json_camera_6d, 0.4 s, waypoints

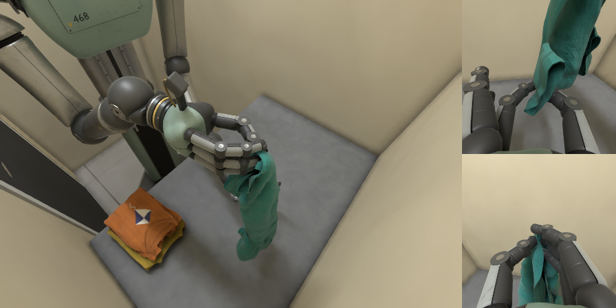R 33 0 324, 88 41 -25, -48 72 -50, 0, tips 0 -11 144, 23 -4 145, 0 6 149, -23 0 145. L 68 140 656, 57 75 -32, -81 49 -32, 0, tips 0 9 146, 23 -86 142, 0 -9 149, -23 -84 142. Base. Camera 785, -2 -57 -82
{"right": {"position": [0.033, 0.000, 0.324], "rotation": [0.020, -0.561, -0.828, -0.479, 0.721, -0.500], "gripper": 0.000, "thumb": [0.000, -0.011, 0.144], "index": [0.023, -0.004, 0.145], "middle": [0.000, 0.006, 0.149], "ring": [-0.023, 0.000, 0.145]}, "left": {"position": [0.068, 0.140, 0.656], "rotation": [0.081, -0.446, -0.892, -0.815, 0.486, -0.316], "gripper": 0.000, "thumb": [0.000, 0.009, 0.146], "index": [0.023, -0.086, 0.142], "middle": [0.000, -0.009, 0.149], "ring": [-0.023, -0.084, 0.142]}, "base": [0.000, 0.000, 0.000]}

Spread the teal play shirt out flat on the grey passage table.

{"right": {"position": [0.033, 0.001, 0.326], "rotation": [0.020, -0.560, -0.829, -0.487, 0.719, -0.497], "gripper": 0.000, "thumb": [0.000, -0.007, 0.142], "index": [0.023, -0.004, 0.145], "middle": [0.000, -0.004, 0.145], "ring": [-0.023, -0.001, 0.144]}, "left": {"position": [0.087, 0.115, 0.655], "rotation": [-0.006, -0.405, -0.914, -0.814, 0.534, -0.231], "gripper": 0.000, "thumb": [0.000, -0.010, 0.137], "index": [0.023, -0.081, 0.145], "middle": [0.000, 0.020, 0.133], "ring": [-0.023, -0.078, 0.145]}, "base": [0.000, 0.000, 0.000]}
